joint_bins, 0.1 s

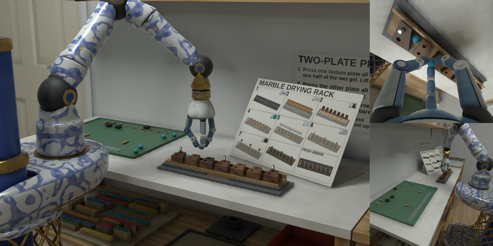R joints 2 38 -45 108 35 49 14, 415 -263 97, -1 0 -100, 19 -98 0, 15, tips 0 -16 146, 14 8 146, -14 7 146. Torso joints 532. Base. Camera -942 -1125 597, 80 54 -26, 56 -83 -1

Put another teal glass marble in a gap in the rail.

130 130 130 128 130 126 127 1 128 128 128 128 128 128 128 128 128 128 128 128 128
